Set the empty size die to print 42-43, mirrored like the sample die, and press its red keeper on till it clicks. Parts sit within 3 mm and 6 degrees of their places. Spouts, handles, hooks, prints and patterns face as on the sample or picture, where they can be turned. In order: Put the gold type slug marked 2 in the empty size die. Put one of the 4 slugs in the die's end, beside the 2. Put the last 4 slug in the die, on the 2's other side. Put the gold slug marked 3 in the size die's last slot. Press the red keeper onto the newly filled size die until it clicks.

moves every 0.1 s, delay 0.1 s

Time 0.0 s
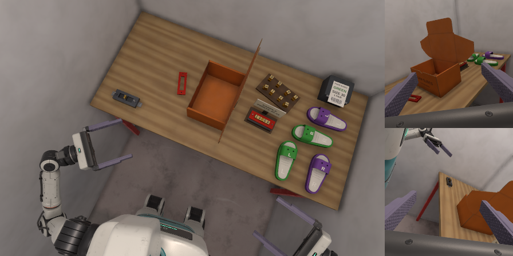C577 R559701226423526559549463579128e581735141 L440713292594509533533500406128e361753212

hold
R500497500 L500497500
R500490500e500491500 L500490500e500491500
R500482500e500482500 L500482500e500482500
R500478500e501478500 L500477500e499478501
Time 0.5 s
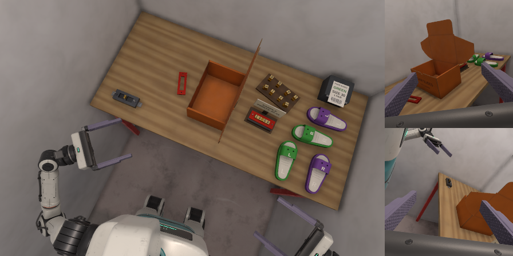C577 R559697226423526559549463579128e581733141 L440710292594509533533500406128e361751213

R500477500e502478501 L500477500e498479502
R500479500e501480501 L500479500e500480501
R500486500e497483499 L500486500e503482496
R500494500e496491498
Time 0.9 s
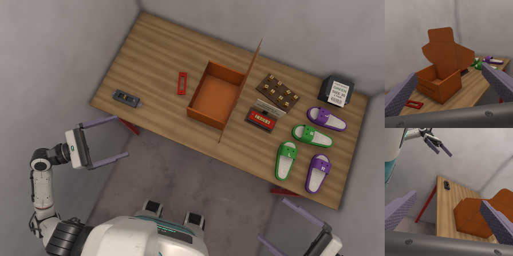C577 R559688226423526559548463579128e582724142 L440700292594509533533500406128e361742213

L500500500
hold
hold
R500500500
R501499500499501500487
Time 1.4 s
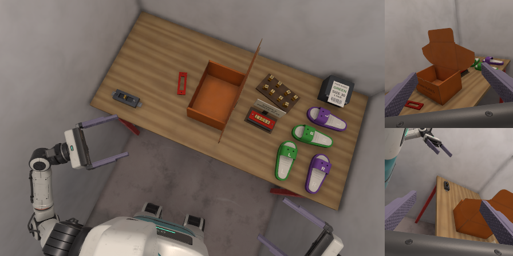C577 R559687226423526559549464579128e581721141 L440700292594509533533500406128e361739212

R504495502495502500500 L501500500
R508489505490504500474 L502500500
R513483508483509499500 L503501499499500499500
R518478510477513499480 L504501499499501499500
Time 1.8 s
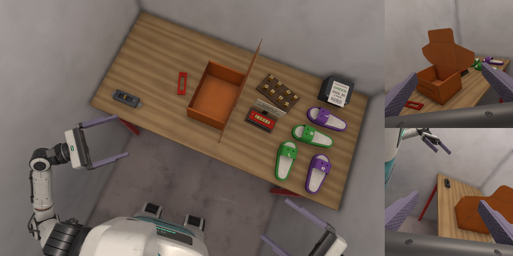C577 R561685227425531559551470580109e584717142 L441700292594509533534500406128e361739212

R521474511474517500500 L505502499499501499500
R524472512473520499487 L506502499498501498500
R525470513475523499500 L509503497498501498500
R525469513477525499487 L512504496498502497500
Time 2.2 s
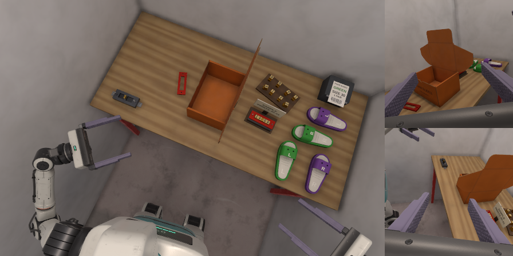C577 R570674232441555559570499572076e597696148 L443701292594507532532497405128e362740212

R526469512478527499500 L514505496497502497500
R525471512481527499487 L514505496497502497500
R520476509487523498500 L511504496498501497500
R515482507491518498500 L507503497498501498500
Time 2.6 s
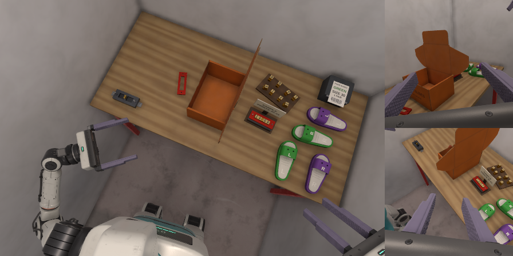C577 R581660238464575556592516537050e603675162 L449703290596504529529492405128e364742211

R513485506493516499500e498475511 L506502497
R515483507493517498500e494469504 L506502498499501499500
R520476509492523497500e488456501 L506502498499501498500
R524470510492530496500e482448502 L505502498499501498500
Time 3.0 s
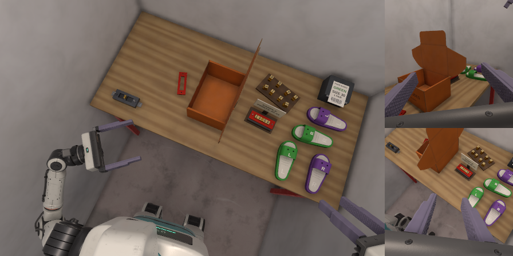C577 R588652241481583553598517509050e602662168 L452704289596502528528489405128e366743211

R525469509494531495500e480452504 L505501498499501499500
R522473509496527495500e480459505 L504501499
R517480507498520496500e482469502 L503501499499500500500
R511487505500514497500e486479499 L502501499
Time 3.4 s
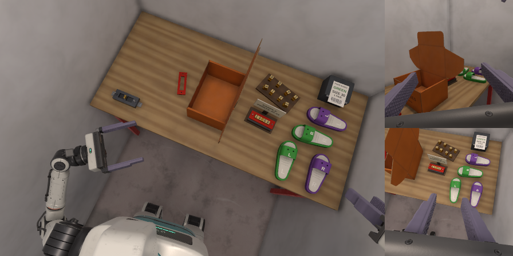C577 R598640245508589546593510465050e594641169 L454704288596501527526488404128e367744210

R506493502
hold
R500500500500500500500
hold
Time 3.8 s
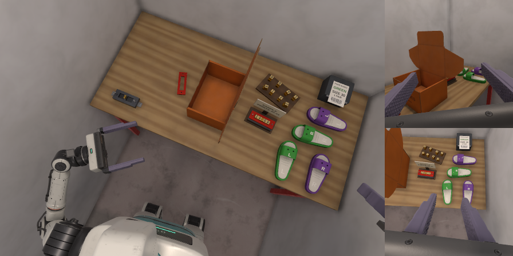C577 R601636246516588544588508453050e590635169 L454705288596501527527487405128e367744210

B501500501
B509500507
R501501501 B523500516
B538501526
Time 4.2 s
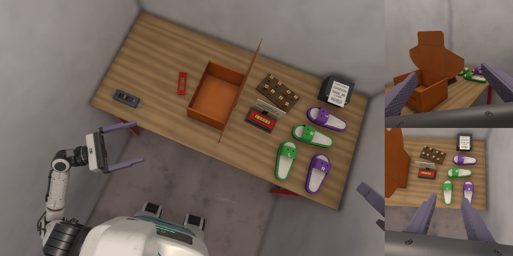C577 R601635247516588544588508454050e590635171 L454704288596501528527487405128e367744211

R500502506 B549502535
R499501504 B555502540
L499500500500500499500 B557502541
B555502539
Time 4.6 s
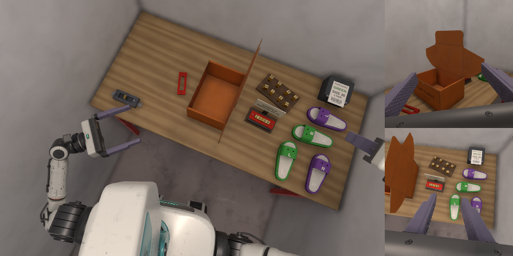C577 R598636281511588546593508463050e595635203 L448705307593501537537487408128e369744220

B548502534
L500500500 B536501527
B522500517
R501499495 B508500508
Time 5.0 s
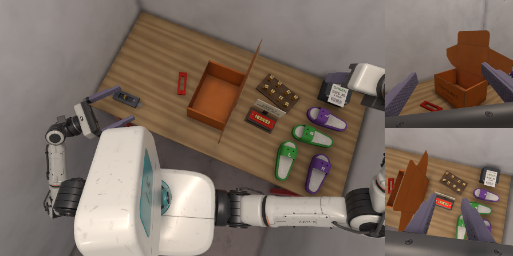C577 R592636316506589546596507473050e597635238 L439705326588500547546486412128e370744230

B500500510
B498500524
R499499501 B499500541
R498500503 B500500555
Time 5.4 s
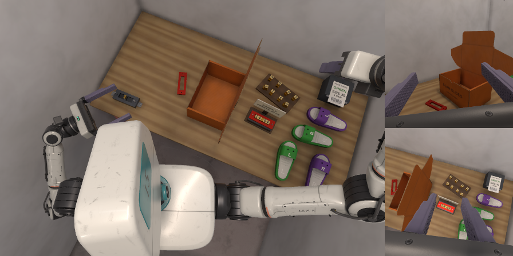C577 R588636322504588547597508477050e596635245 L435704325586500551550487415128e370744228

L499500500 B501500563
R499500500 L499500499 B501500566
B501500565
B500500559
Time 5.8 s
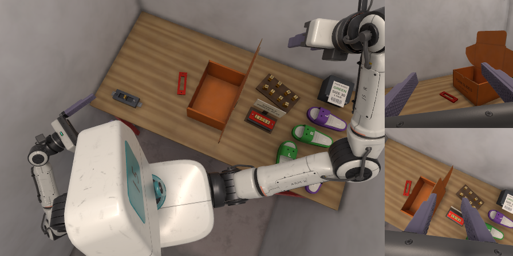C577 R568636342495588547600507496050e591635268 L417705316575500566565487425128e372744208

B500500548
B500500533
R502500499 L501500501 B500500517
hold
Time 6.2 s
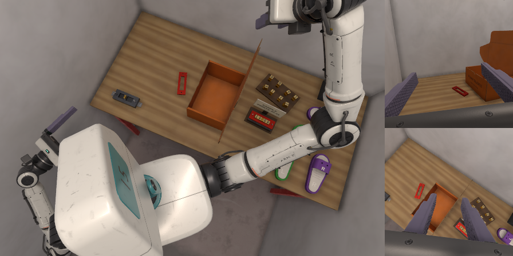C577 R549636355489588545599507511050e583635285 L404705307565500576576486436128e376744193

R502500499
L501500500
hold
hold
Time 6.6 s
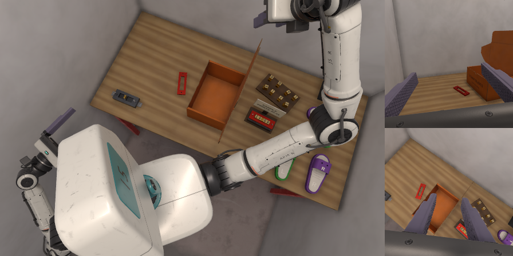C577 R549636355488588545599507511050e583635286 L404705307564500577576487437128e376744193

hold
R507506495499502500497
R516513489497506501495e510507489
R528523484494511501500e515510479
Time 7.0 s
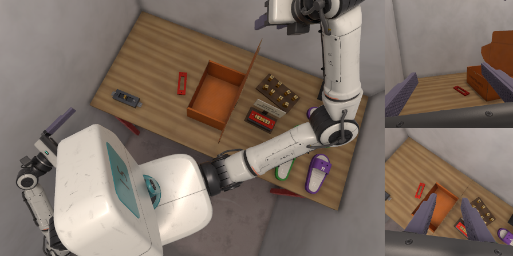C577 R551638354489589544599508509050e584636285 L404705307564500577576486437128e376744193

R538533481493515500494e518514475
R543543482492520499500e519518474
R545549486492524498500e517518475
R544552491493527497500e512513474
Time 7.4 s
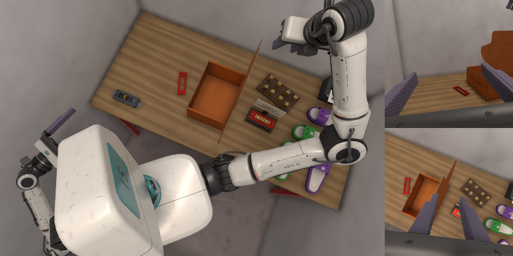C577 R568654346500593537598507482042e592642275 L404705307564500577576487436128e376744193

R542554495494530497496e506504472
R541556497495533497500e503501477
R540557500496534498500e503505489
R537557504497535499500
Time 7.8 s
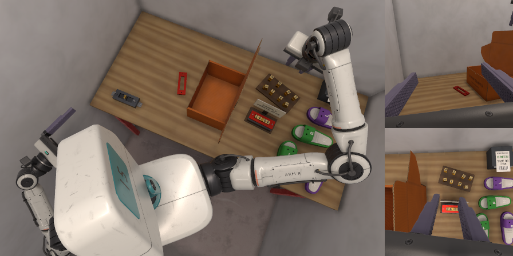C577 R586678345518595525579501439038e596646264 L404705307564500577576487437128e376744193

R534557506498537499500
R531556507499537500500
R528555508499537501500
R527554509499537501500
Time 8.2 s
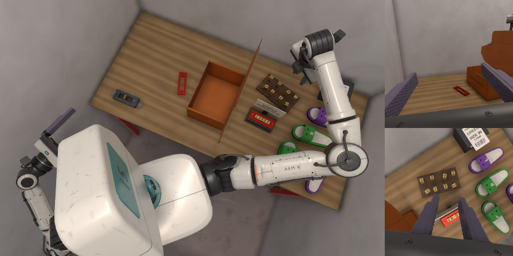C577 R601703347527596509535499406038e597650267 L404705307564500577576487437128e376744193

R526554510498537501500
R524554511498537500500e502533535
R522552511499535499500e502545534
R518542509499527499500e501550526
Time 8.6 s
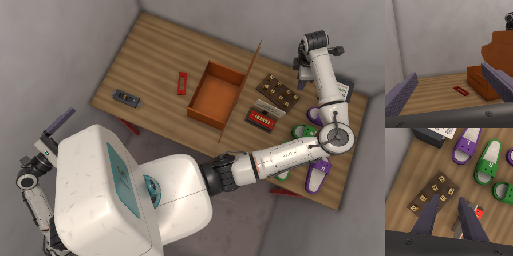C577 R612727352526596491479496402038e598660281 L404705307564500577576487437128e376744193

R514530506500520499500e499560520
R512525504500517498500e493566518
R510526504499515498500
R510529507499516497500
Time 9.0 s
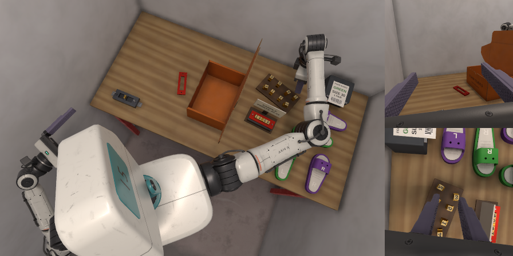C577 R618741354523596482450496414038e597686291 L404705307564500577576486437128e376744193

R514539508500520495500
R515543508500520495500
R511535505500514496500
R506522503501506497500
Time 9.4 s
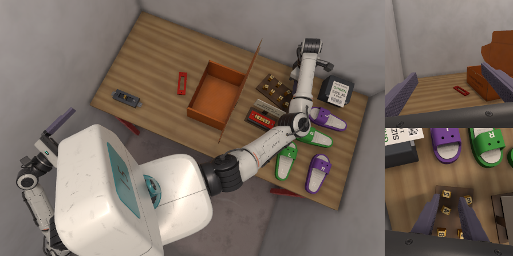C577 R624758357522594474427498431038e589699301 L404705307564500577576487437128e376744193

R503509501501502498500
hold
hold
R500505500500500500485
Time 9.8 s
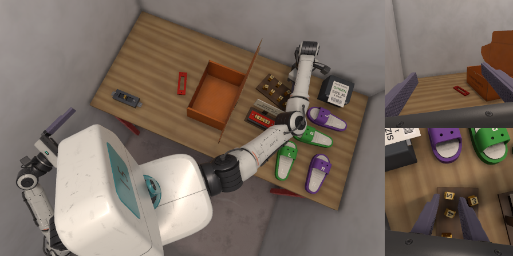C577 R625762357523594474425500434038e587701303 L404705307564500577576487437128e376744193

R501512498500501500500
R502517497
R502518498500501500500
R501516498
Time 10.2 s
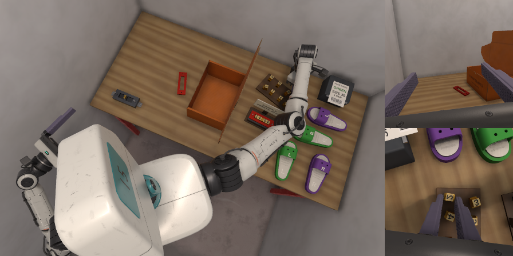C577 R626767356523594474424500435023e586702303 L404705307564500577576487437128e376744193

R501512499
R501507499
R500504500
hold
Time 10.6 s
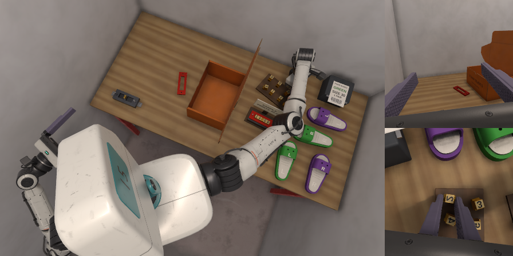C577 R626772356523594474424500435023e586704303 L404705307564500577576487437128e376744193

R500500500
R500499500500500500477
hold
R500500500
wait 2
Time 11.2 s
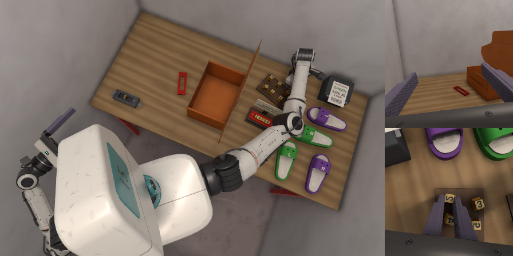C577 R626772356523594474424500435017e586704303 L404705307564500577576487437128e376744193

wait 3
R499491501
R498481503
R497471504500499501500
R495464505499496503500
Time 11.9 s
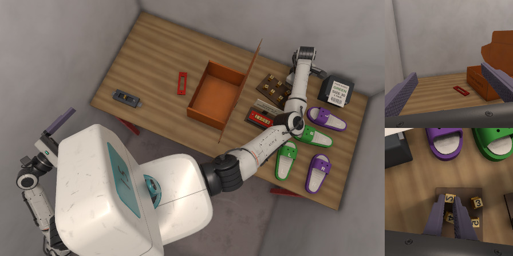C577 R625768356523594474424500435017e586703303 L404705307564500577576487437128e376744193

R492452509499488506500
R490443511499482508500
R489446508500481509500e503475502
R488455505502482509500e507477496
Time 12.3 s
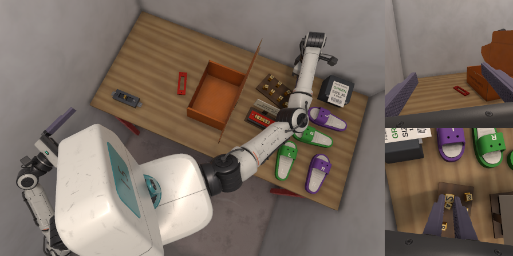C577 R622748360519595476436494424017e586695305 L404705307564500577576487437128e376744193

R488459505504483508500e509477493
R484453505508480510500e514474482
R477444502514474512500e521475471
R471441498521471512500
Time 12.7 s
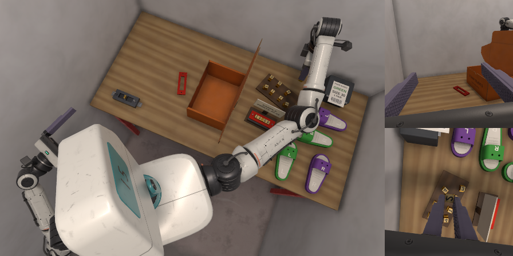C577 R616727363511599488462493408017e591684302 L404705307564500577576486437128e376744193

R467443495525471511500
R464447493528472509500e521477436
R460450492530474508500e515486434
R455453491531474506500
